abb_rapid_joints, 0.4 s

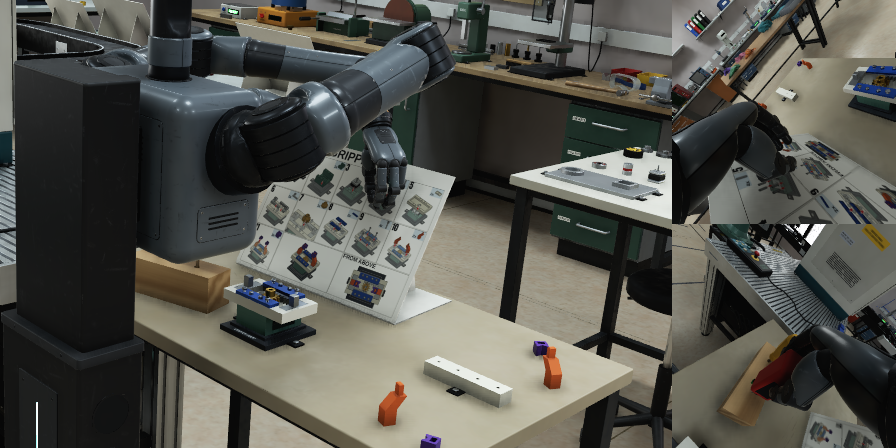R joints 111 30 -101 108 -53 26 151, 277 187 189, -1 1 -100, -27 96 1, 35, tips 16 20 124, 26 72 124, 6 72 124, -13 40 63. L joints 88 48 -77 86 129 -67 -61, 560 6 208, 0 0 -100, 34 94 0, 19, tips 17 -29 123, 25 -64 125, 6 -64 125, -13 -41 67. Torso joints 700. Base. Camera -892 -1221 734, 71 64 -29, 69 -72 8
T_ROB_R: MoveAbsJ [110.7,30.2,-101.3,108.5,-52.9,25.6,151.0], vmax, fine, tool0;
T_ROB_R: g_MoveTo 35.5;
T_ROB_R: Set_thumb [16.5,20.2,123.6];
T_ROB_R: Set_index [25.8,72.2,124.5];
T_ROB_R: Set_middle [5.6,72.2,124.2];
T_ROB_R: Set_ring [-13.2,40.2,63.0];
T_ROB_L: MoveAbsJ [88.1,47.8,-77.3,86.4,129.2,-66.9,-61.3], vmax, fine, tool0;
T_ROB_L: g_MoveTo 18.5;
T_ROB_L: Set_thumb [16.9,-29.2,123.3];
T_ROB_L: Set_index [25.1,-64.0,124.7];
T_ROB_L: Set_middle [5.6,-64.4,124.9];
T_ROB_L: Set_ring [-13.1,-40.5,66.5];
Set_torso [700.4];
Set_base [0.0,0.0,0.0];

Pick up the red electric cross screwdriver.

T_ROB_R: MoveAbsJ [112.6,32.5,-98.8,109.2,-50.7,28.5,151.0], vmax, fine, tool0;
T_ROB_R: g_MoveTo 20.8;
T_ROB_R: Set_thumb [21.3,59.7,108.7];
T_ROB_R: Set_index [23.8,50.4,118.5];
T_ROB_R: Set_middle [5.6,51.4,116.4];
T_ROB_R: Set_ring [-13.2,40.2,60.2];
T_ROB_L: g_MoveTo 18.9;
T_ROB_L: Set_thumb [17.0,-28.8,123.1];
T_ROB_L: Set_index [24.7,-64.6,124.7];
T_ROB_L: Set_middle [5.6,-64.3,125.0];
T_ROB_L: Set_ring [-13.3,-40.7,66.6];
